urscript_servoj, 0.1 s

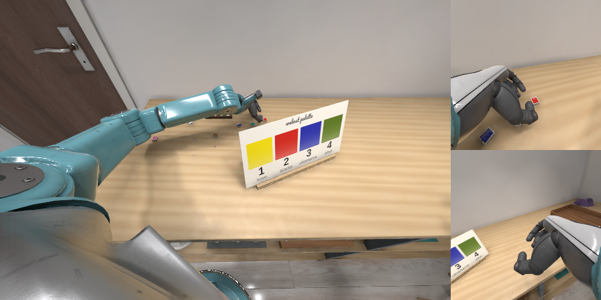R joints 102 79 -62 93 -69 60 -142, 583 -364 1046, 11 73 -68, 99 -15 0, 18, tips 16 24 107, 17 70 108, 6 44 74. L joints 71 46 -56 98 32 -54 99, 705 207 832, 38 -56 -73, -84 -54 -3, 17, tips 17 -25 107, 17 -69 108, 6 -43 74. Torso joints 151. Base. Head 34 49. Camera 205 44 1198, 54 37 -75, 56 -83 0
servoj([1.7827, 1.3846, -1.0803, 1.6263, -1.1957, 1.0542, -2.4765]) # right
rq_move(208) # right
set_thumb([0.016, 0.024, 0.107]) # right
set_index([0.017, 0.070, 0.108]) # right
set_middle([0.006, 0.044, 0.074]) # right
servoj([1.2412, 0.7953, -0.9856, 1.7042, 0.5641, -0.9488, 1.7236]) # left
rq_move(211) # left
set_thumb([0.017, -0.025, 0.107]) # left
set_index([0.017, -0.069, 0.108]) # left
set_middle([0.006, -0.043, 0.074]) # left
set_torso([0.151])
set_base([0.000, 0.000, 0.0000])
set_head([0.5947, 0.8548])

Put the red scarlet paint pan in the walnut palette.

rq_move(207) # right
set_thumb([0.017, 0.023, 0.106]) # right
set_middle([0.006, 0.044, 0.075]) # right
servoj([1.2405, 0.7546, -0.9936, 1.6543, 0.5432, -0.9314, 1.7189]) # left
rq_move(210) # left
set_thumb([0.017, -0.024, 0.107]) # left
set_base([0.000, 0.000, 0.0005])
